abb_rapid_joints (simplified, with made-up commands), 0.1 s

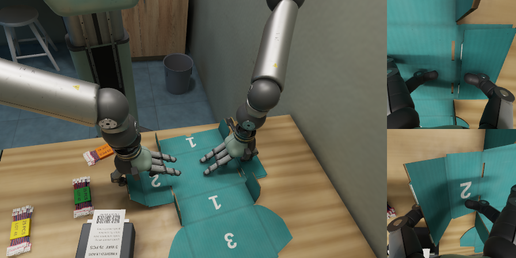R joints 82 17 -109 91 -62 -7 79, 499 -25 849, 2 12 -99, 12 98 12, 47, tips 0 -34 129, 23 102 129, 0 31 131, -23 102 129. L joints 77 40 -107 83 -64 -8 32, 534 275 804, 0 1 -100, 18 98 1, 44, tips 0 31 128, 23 -102 130, 0 -31 131, -23 -103 129. Torso joints 805. Base. Camera 853 -90 1515, -54 33 -77, 42 90 9
T_ROB_R: MoveAbsJ [82.0,17.4,-108.8,90.6,-61.7,-7.1,79.0], v10, fine, tool0;
T_ROB_R: g_MoveTo 46.7;
T_ROB_R: Set_thumb [0.0,-33.5,129.0];
T_ROB_R: Set_index [23.0,102.5,129.2];
T_ROB_R: Set_middle [0.0,30.9,131.1];
T_ROB_R: Set_ring [-23.0,102.5,129.2];
T_ROB_L: MoveAbsJ [76.7,40.2,-107.3,83.3,-63.6,-7.9,32.5], v10, fine, tool0;
T_ROB_L: g_MoveTo 44.1;
T_ROB_L: Set_thumb [0.0,30.9,127.8];
T_ROB_L: Set_index [23.0,-102.0,129.8];
T_ROB_L: Set_middle [0.0,-30.9,130.6];
T_ROB_L: Set_ring [-23.0,-102.6,129.0];
Set_torso [805.2];
Set_base [0.0,0.0,0.0];

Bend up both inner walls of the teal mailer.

T_ROB_R: MoveAbsJ [82.3,14.9,-108.0,88.9,-62.8,-6.4,80.1], v150, fine, tool0;
T_ROB_R: g_MoveTo 45.5;
T_ROB_R: Set_thumb [0.0,-32.2,128.5];
T_ROB_R: Set_index [23.0,102.7,129.0];
T_ROB_R: Set_middle [0.0,30.6,131.1];
T_ROB_R: Set_ring [-23.0,102.7,129.0];
T_ROB_L: MoveAbsJ [76.2,40.0,-107.4,82.4,-62.8,-7.2,31.6], v40, fine, tool0;
T_ROB_L: g_MoveTo 47.1;
T_ROB_L: Set_thumb [0.0,33.0,130.9];
T_ROB_L: Set_index [23.0,-103.4,128.8];
T_ROB_L: Set_middle [0.0,-32.7,131.6];
T_ROB_L: Set_ring [-23.0,-102.5,129.1];
Set_base [-0.1,0.0,0.0];
